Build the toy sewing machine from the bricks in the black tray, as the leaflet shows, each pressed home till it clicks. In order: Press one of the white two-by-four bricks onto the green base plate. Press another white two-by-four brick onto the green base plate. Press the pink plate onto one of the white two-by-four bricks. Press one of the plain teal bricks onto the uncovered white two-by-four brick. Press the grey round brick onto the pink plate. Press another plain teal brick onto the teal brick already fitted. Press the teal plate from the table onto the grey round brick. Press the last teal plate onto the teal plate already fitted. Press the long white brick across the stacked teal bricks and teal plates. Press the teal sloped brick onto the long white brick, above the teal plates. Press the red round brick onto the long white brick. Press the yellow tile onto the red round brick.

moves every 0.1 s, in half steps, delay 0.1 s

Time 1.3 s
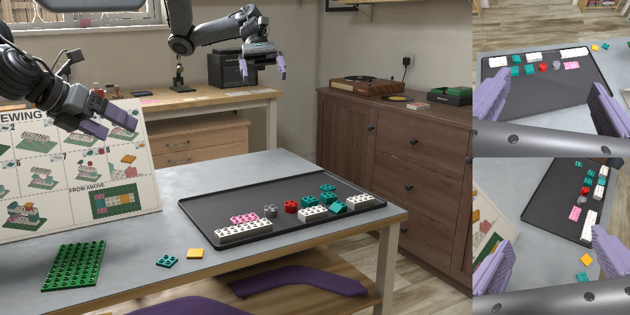C518 R444552467563560549575469441094e340462460 L524540551510551415400505492094e456518651

B500567500
B500569500
B500571500
B500571499
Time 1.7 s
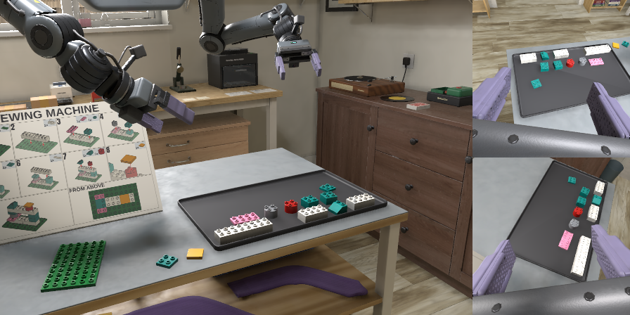C518 R472552479563560549575469441094e366462472 L551540564510551415400505492094e483518664

B500571499
B500570500
B500568500
B500565500
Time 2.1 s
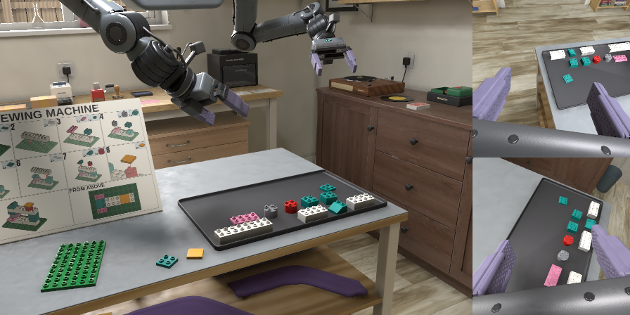C518 R500552492563560548575469441094e395462485 L580539577510551415400505492094e511518677

B500561500
B500557500
B500553500
B500548499
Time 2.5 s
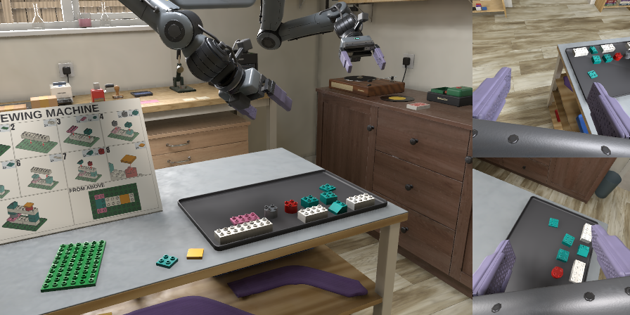C518 R524552503563560548575469441094e420462496 L604539588510551415400505492094e536518688

B500542499
B500536500
B500529500
B500523500
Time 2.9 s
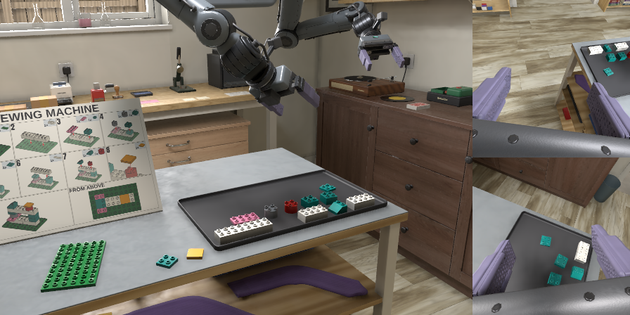C518 R540552511563560548575469441094e437462504 L620539595510551415400505492094e554518696

B500515500
B500508500
hold
hold
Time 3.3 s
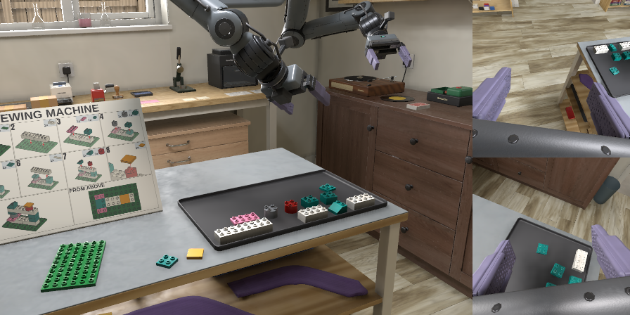C518 R546552513563560548575469441094e444462507 L625539598510551415400505492094e560518699

hold
hold
hold
R500504500 L500504500
R500516500e500516500 L500516500e500516500
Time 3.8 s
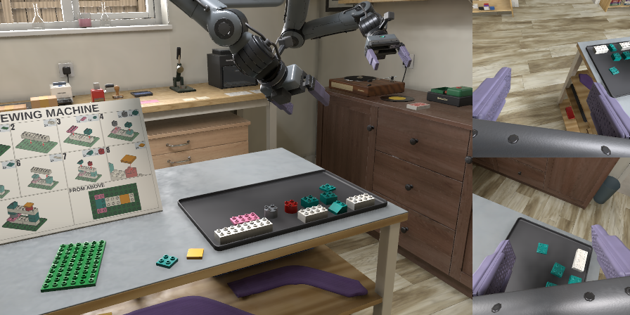C518 R545552513563560548575469441094e443462507 L625540597510551415400505492094e560518699

R500530500e500532500 L500530500e500532500
R498544500e500542500 L500542500e500542500
R500552500e504548499 L500552500e498542498
R500548500e502546500 L500548500e498542498
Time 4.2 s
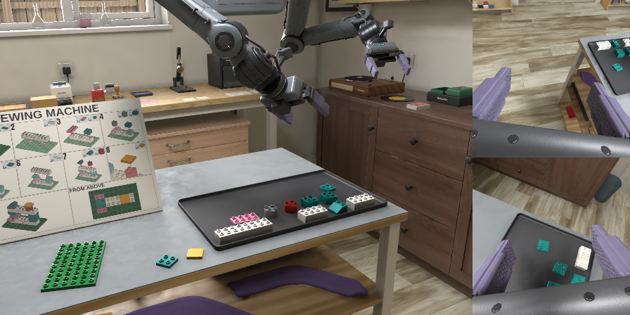C518 R545560513563560548575469441094e444468507 L625547597510551415400505492094e560523699

R500542500e500542500 L500542500e498540500
R500538500e500538500 L500538500e500540500
R500538502e500538500 L498538500e500540500
R500538500e500538500 L500538500e500540500
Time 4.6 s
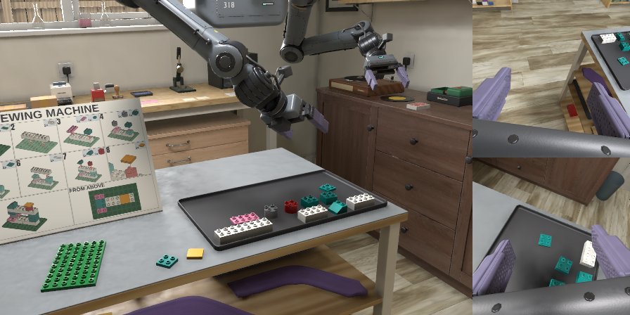C518 R545569513563560548575469441094e444478507 L625557598510551415400505492094e560533698

R500538498e500540500 L500540500e502540500
R500532500e498536500 L500532500e505538503
R500518500e496522499 L500516500e505528503
R500504500
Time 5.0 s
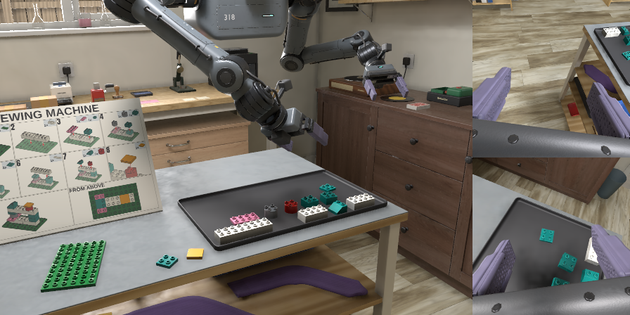C518 R545577513563560548575469441094e444486507 L625564597510551415400505492094e560541699

hold
hold
L500502500
R500502500500500500460
R501504496500502502460
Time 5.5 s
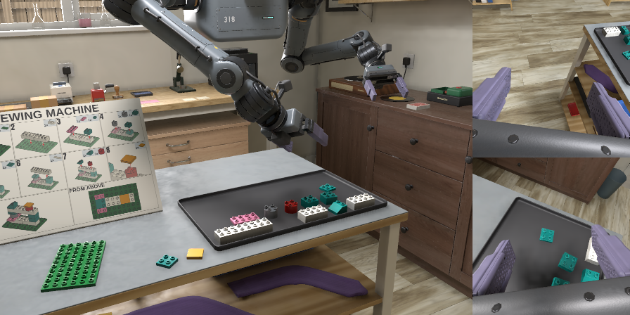C518 R545577513563560548575469441094e443487507 L625564597510551415400505492094e560543699

R502506487503506504460
R501512473504512507500
R500520461506518511460
R503528453509522513472
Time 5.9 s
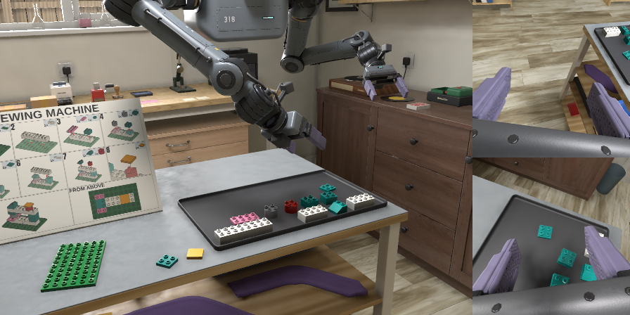C518 R545578510564562546573472437071e444488507 L625564597510551415400505492094e560543699

R501538445509526515500
R501544441509528516500
R501546441511528516500
R503546444511526512500
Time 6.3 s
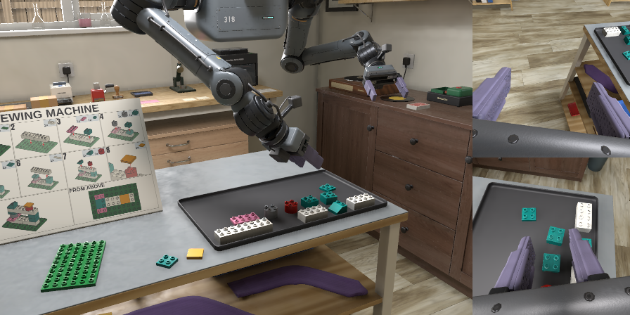C518 R546586498565566539562485423043e448493508 L625564597510551415400505492094e560543699

R500548447511522512500
R500542457510518510500
R501534465507516507500
R500526478503512505500
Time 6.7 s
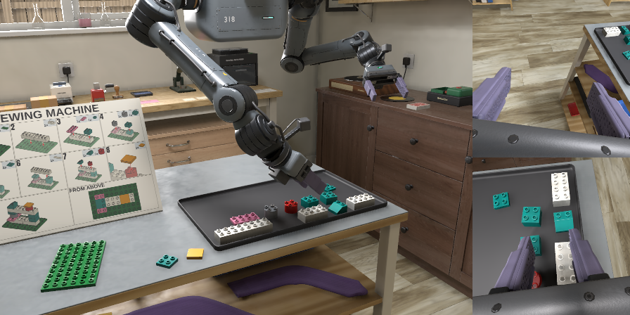C518 R546596487564569534549497413043e455500509 L625564597510551415400505492094e560543699

R499516486501506504500
R501508494
hold
R500500500
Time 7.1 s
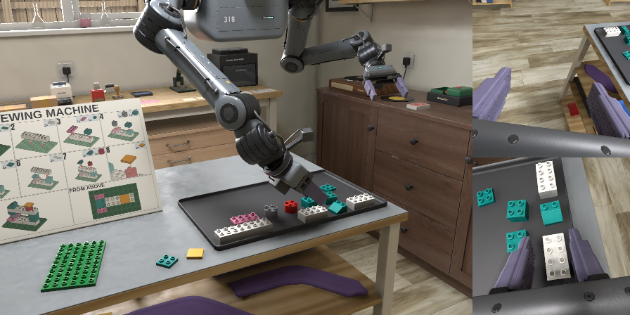C518 R546600483564570531544500410043e458503510 L625564597510551415400505492094e560543699

hold
hold
R500506500
R500514498
R500524498
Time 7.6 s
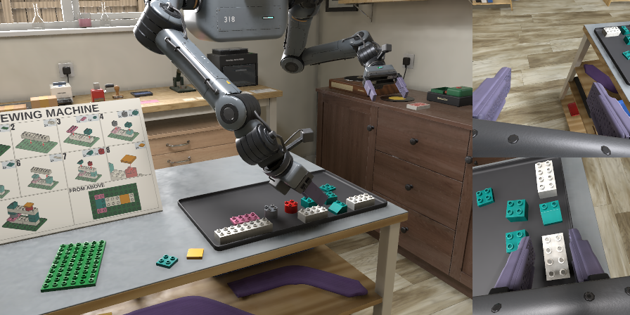C518 R546600483564570531544500410043e458504510 L625565597510551415400505492094e560543699

R500530500
R500528502
R500518500
R500508500
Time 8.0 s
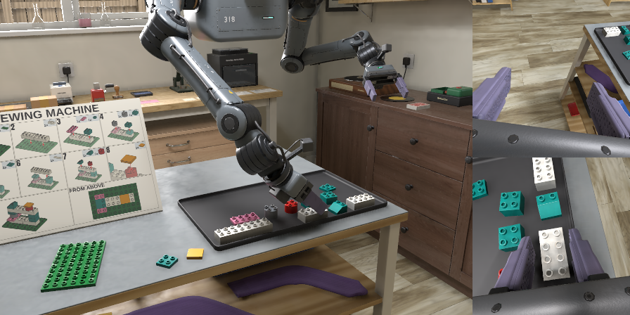C518 R546606483564570531544500410043e461508512 L625565598510551415400505492094e560543699

hold
R500500498500500500460
R500500498500500500460
R500500500500500500460
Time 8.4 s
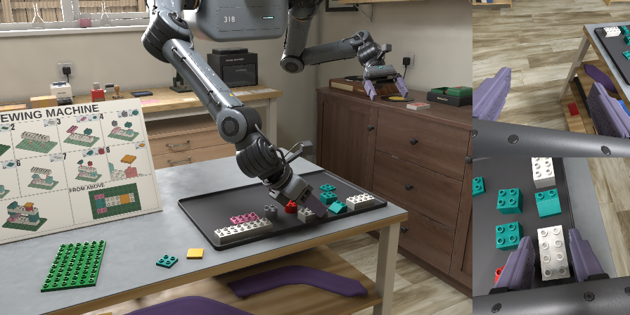C518 R546607483564570531544500410043e462509513 L625565597510551415400505492094e560543699

hold
R500500500
R500500500500500500467
hold
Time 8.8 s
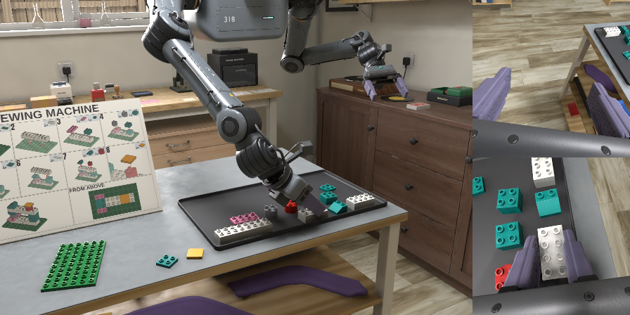C518 R546607483564570531544500410030e462509513 L625565597510551415400505492094e560543699

R500494500
R500484500
R500472498
R500464500
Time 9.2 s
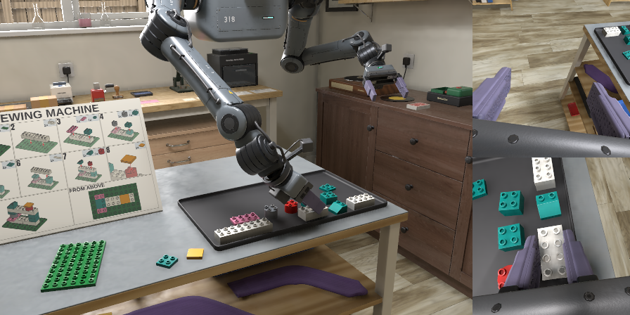C518 R546604483564570531544500410030e461508512 L625565597510551415400505492094e560543699

R493466497502504500500
R482472491502508500500
R462480485500516500500
R446486476500524500500
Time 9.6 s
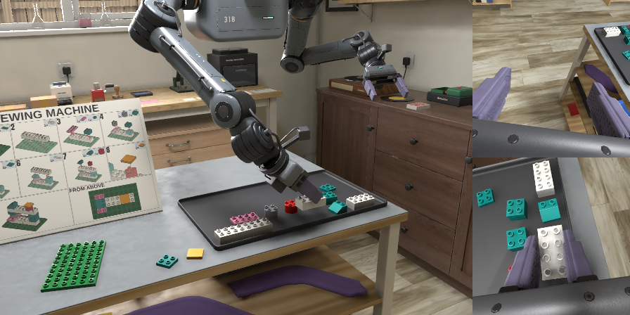C518 R544598482566570529540500408030e455502510 L625564597510551415400505492094e560543699

R431492471500530500500
R422494466500532500500
R418496465500534498500
R415500464500536498500
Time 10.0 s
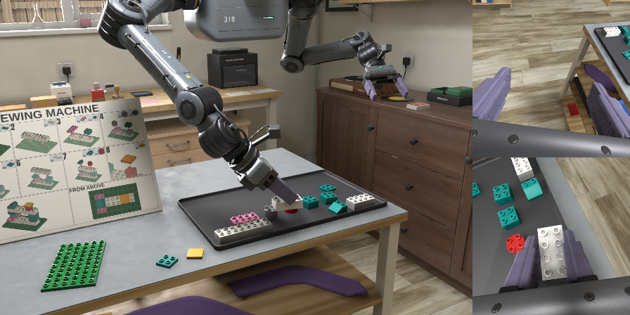C518 R528596475571570513518500402030e438500511 L625564597510551415400505492094e560543699

R417500463500536500500
R417500463500536500500
R417500463500536500500
R416502466500536500500
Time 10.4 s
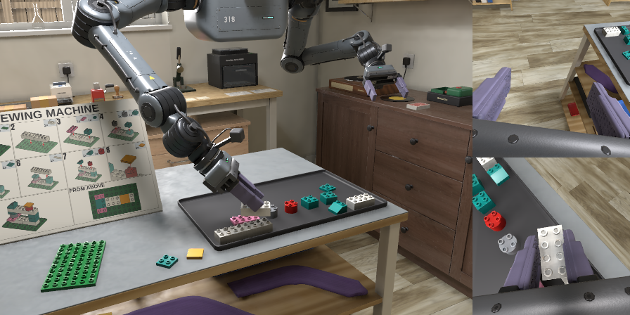C518 R510596466572569493490500400030e420500516 L625564597510551415400505492094e560543699

R417500463500536500500
R415500464500536500500
R415500464500536500500
R416500466500536500500
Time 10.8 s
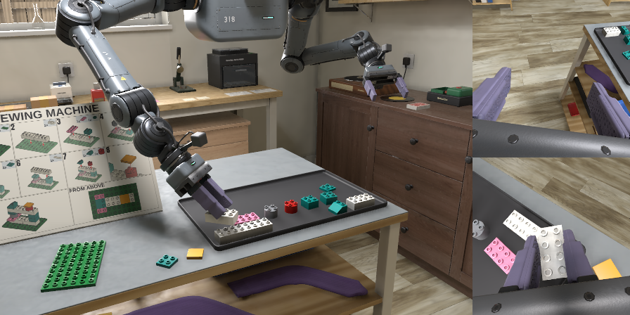C518 R491596458567570474463500407030e408499522 L625565597510551415400505492094e560543699

R415500464500536500500
R415500464500536500500
R415500464500536500500e473490520
R415500464500536500500e479490516
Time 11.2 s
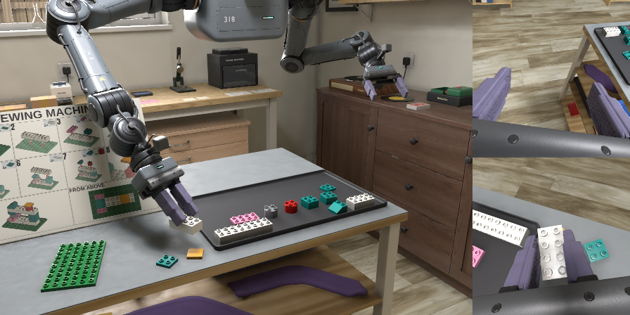C518 R472596450557570457439500420030e400498528 L625565597510551415400505492094e560543699

R415500464498536500500e481494516
R414500466498536500500
R414502466500536500500
R413500464500538500500
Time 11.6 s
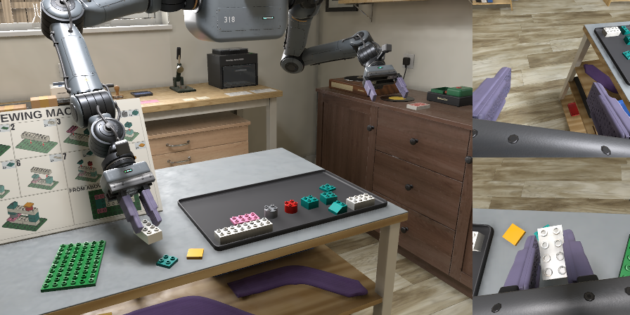C518 R454596443543569442420500440030e395497531 L625565597510551415400505492094e560543699

R415502464500538500500
R414508466500536502500
R418512469500534502500
R427516472500530500500
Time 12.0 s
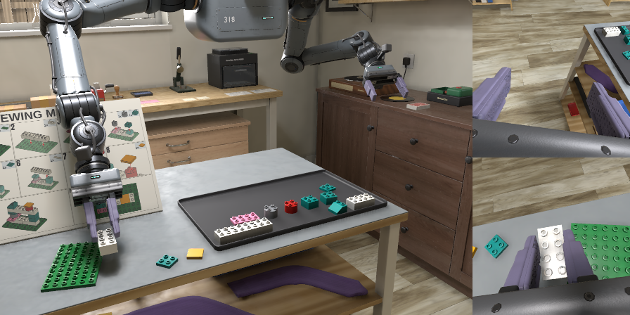C518 R435597435526570433407500464030e394497533 L625565597510551415400505492094e560543699

R438518476500526500500
R451518481500520500500
R469516486500514500500
R482514493500508500500
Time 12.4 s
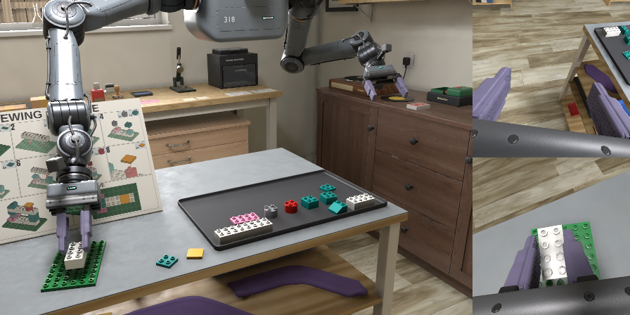C518 R422601430514570430402500481030e396500532 L625565597510551415400505492094e560543699

R491512498500504500500
R498512498
R500510500
R500508500
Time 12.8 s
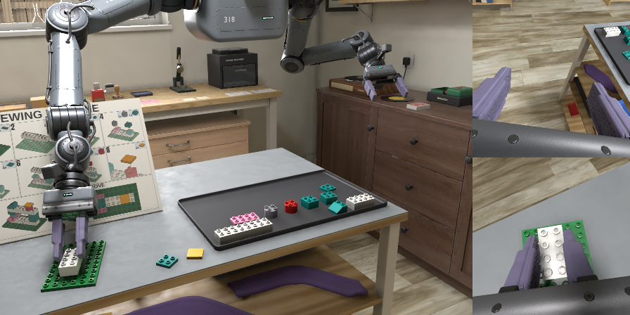C518 R421603429512570429401501484030e397502531 L625565597510551415400505492094e560543699

hold
R500502500
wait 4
R500502502
R500504502
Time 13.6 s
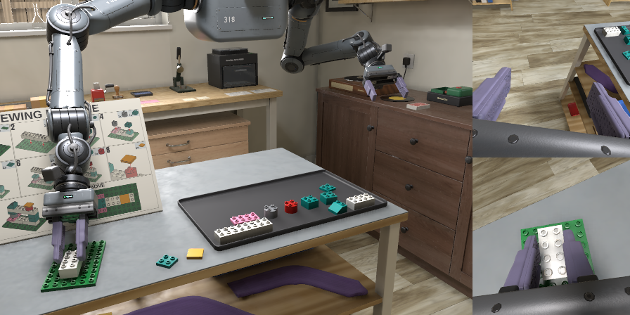C518 R421604429512570429401501484030e398503531 L625565597510551415400505492094e560543699

hold
R500506500
R500508500
R500510502500502502500
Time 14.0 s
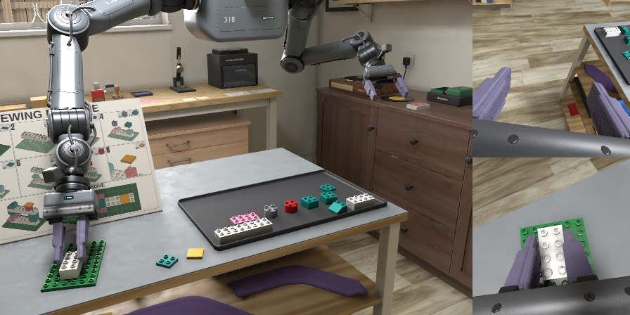C518 R421605429512570429401501484030e398504531 L625565597510551415400505492094e560543699

R501516504502502502500
R502522508506500501500
R502528512
R503528514507500503500
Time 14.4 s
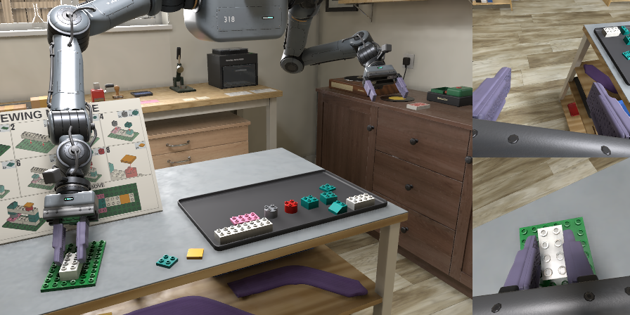C518 R421606429511570430401500485030e399504531 L625565597510551415400505492094e560543699

hold
hold
R502512508502500500500
R501504504498500500514
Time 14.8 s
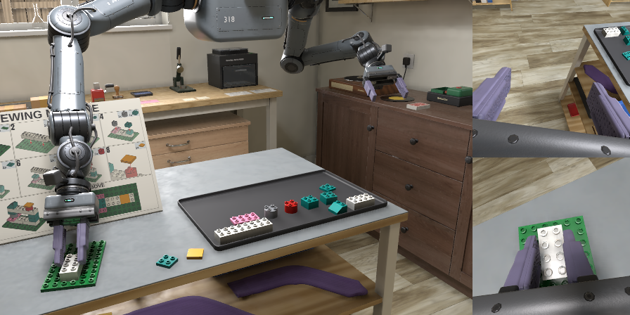C518 R421606429511571430401500485030e399504531 L625565597510551415400505492094e560543699

R500502502
hold
R500502500500500500500
R500500500
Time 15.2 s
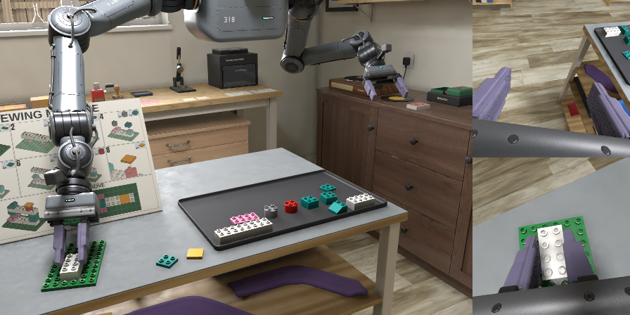C518 R421606429511570429401500485037e399504531 L625565597510551415400505492094e560543699

hold
R500496500
R500484500e494482501
R502470502500498500500
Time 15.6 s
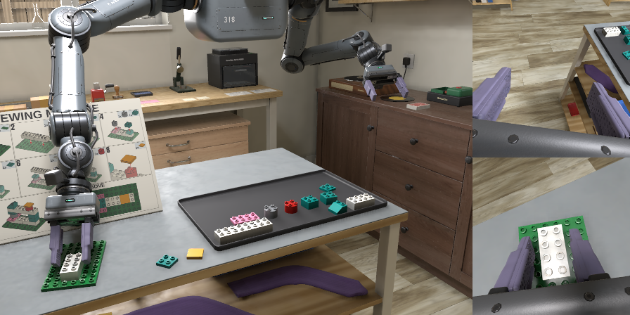C518 R421606429511570429401500485044e399504531 L625564597510551415400505492094e560543699

R513468504500494500500
R529474511500490500500
R553480522502484500500
R573484528502476500500
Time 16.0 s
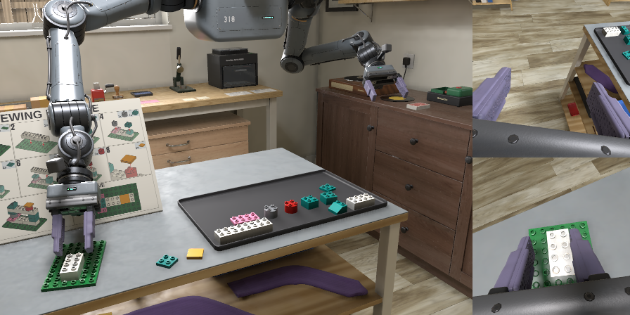C518 R424600431514570430402500481044e396499532 L625565597510551415400505492094e560543699

R589490535502470500500
R598494540502468500500
R602498541502466502500
R602500541502466502500
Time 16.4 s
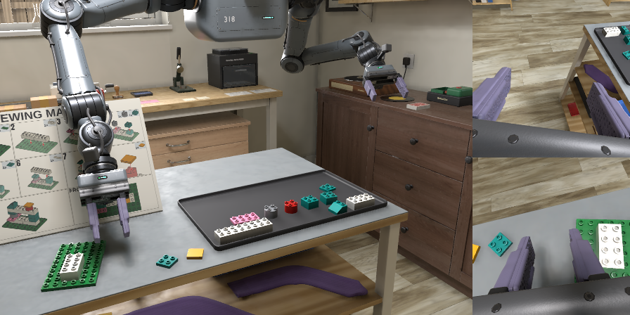C518 R442598438528571435408500461044e394497533 L625565597510551415400505492094e560543699

R602500541502466502500e517498482
R600502541504466501500
R600500539502466500500
R600500541502466500500
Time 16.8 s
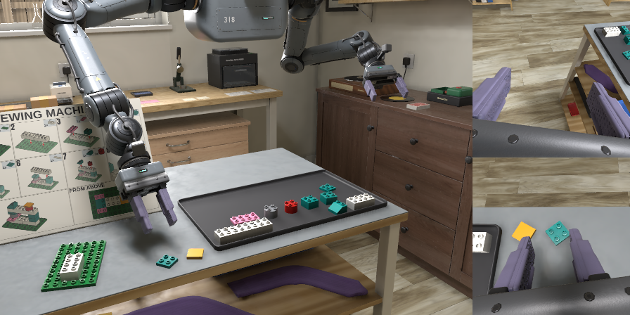C518 R464597448542572445421500439044e398497529 L625565597510551415400505492094e560543699

R600500543502466502500
R602500543502466502500
R600500541502466502500
R600500541502466502500e545502471
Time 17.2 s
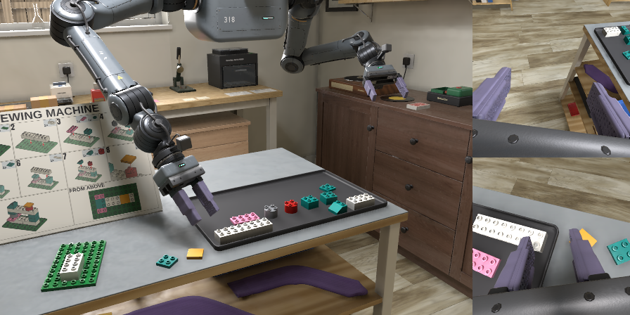C518 R486598457554573459439500420044e404499525 L625564597510551415400505492094e560543699

R598500542500468502500e553502467
R598500542501468504500
R598502544503466504500
R600500543502466502500
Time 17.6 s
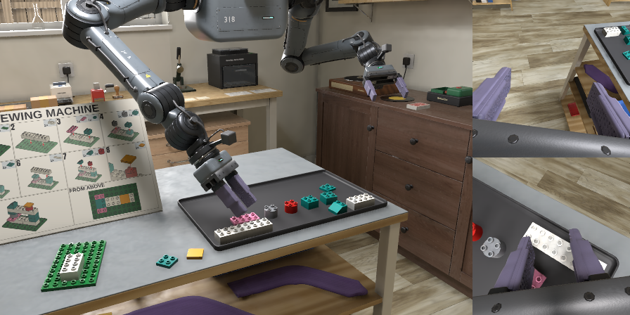C518 R508598467561575474461500408044e415500518 L625565597510551415400505492094e560543699

R598500542500466502500
R598500542500466502500
R598500544500468502500
R598500544500468502500
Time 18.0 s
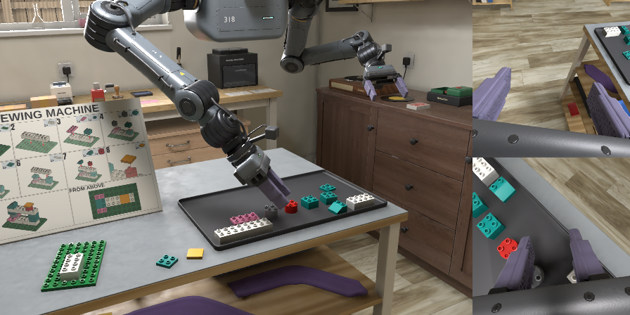C518 R530598476564576491487500401044e430502513 L625565597510551415400505492094e560543699

R598500544500466502500
R598500542500466502500
R598502542499468504500
R596506542499468504500
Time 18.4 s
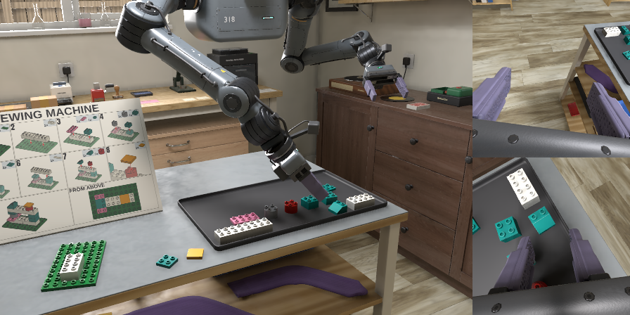C518 R552598486563577508512500401044e450503510 L625565597510551415400505492094e560543699

R590508541498470502500
R578510535500472502500
R563512528500478502500
R547510521498484500500
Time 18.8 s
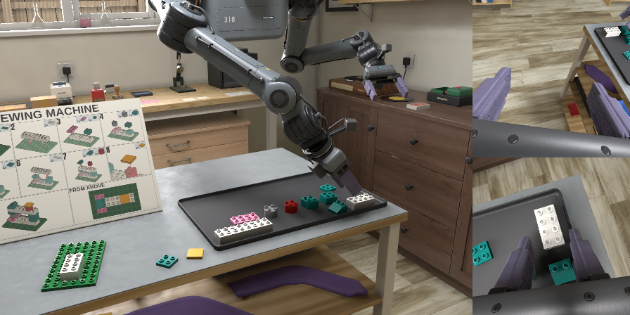C518 R571600495558578522535500406044e474504513 L625565597510551415400505492094e560543699

R527510513498490500500
R516508507500494500500
hold
hold
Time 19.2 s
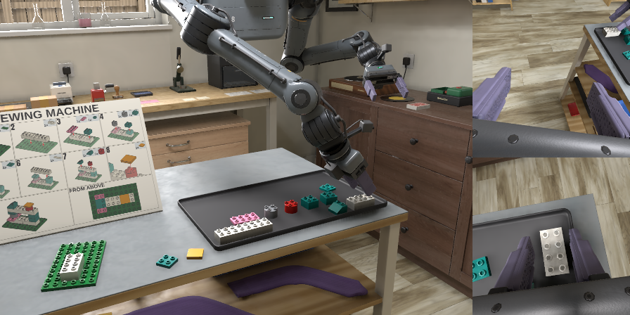C518 R578601498556579526543500410044e484506517 L625565597510551415400505492094e560543699

hold
hold
R500508500
R498516498
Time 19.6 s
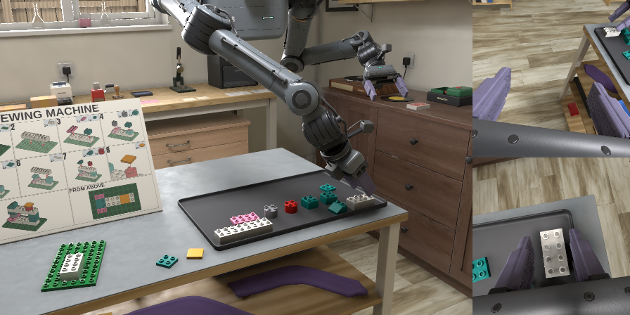C518 R579602498556579527543500410044e485506518 L625565597510551415400505492094e560543699

R498520500
R500520500
R502518500
R500512500
